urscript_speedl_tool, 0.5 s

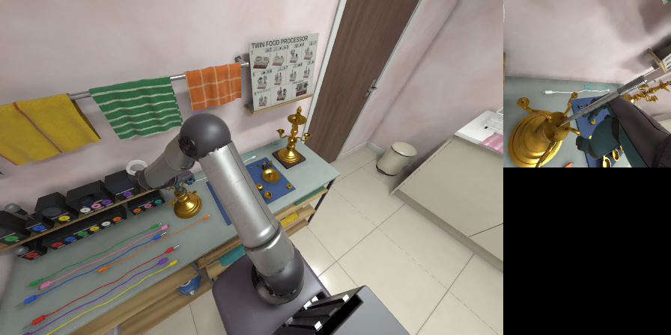R -308 647 472, 6 100 1, 27 -3 96, 36, tips 15 21 124, 24 72 126, 6 73 125, -10 40 66, -22 40 59. Base. Camera 1655, 0 74 68, 100 0 0

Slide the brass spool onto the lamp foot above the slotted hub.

speedl(in_tool([-0.152, 0.163, 0.007, 0.00, 0.20, 0.61]), a=5)
rq_move(157)
set_thumb([0.000, 0.000, 0.000])
set_index([0.000, 0.000, 0.000])
set_middle([0.000, 0.000, 0.000])
set_ring([0.000, 0.000, 0.000])
set_little([0.000, -0.001, 0.002])
set_base([0.000, 0.000, 0.000])
